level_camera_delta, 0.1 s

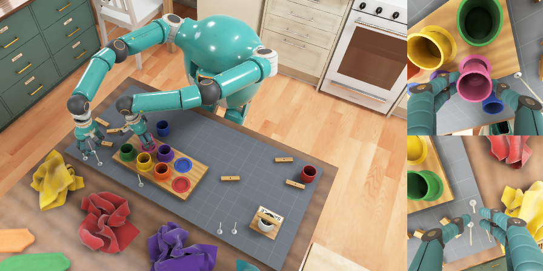R -431 1095 768, -1 99 -10, -72 -7 -69, 13, tips 0 -16 145, 12 15 147, -12 15 147. L -233 1122 842, 18 98 9, -49 0 87, 48, tips 0 33 145, 12 -32 147, -12 -32 147. Base. Camera 1207, 1 79 61, 100 -1 0

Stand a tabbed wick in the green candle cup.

R499518499500500500499t500502500i500498500m500498500 L499509500499500501486t500492499i500506499m500507499
